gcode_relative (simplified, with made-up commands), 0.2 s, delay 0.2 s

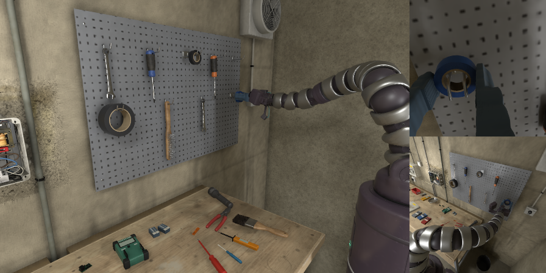R 813 -249 485, 100 8 4, -8 100 0, 60. Camera 21 874 595, 66 -71 -24, -73 -68 0

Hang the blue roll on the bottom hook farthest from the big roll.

G91 G1 X1.0 Y-1.5 Z-4.3 A-0.1 B-1.5 C-0.1 S46.2
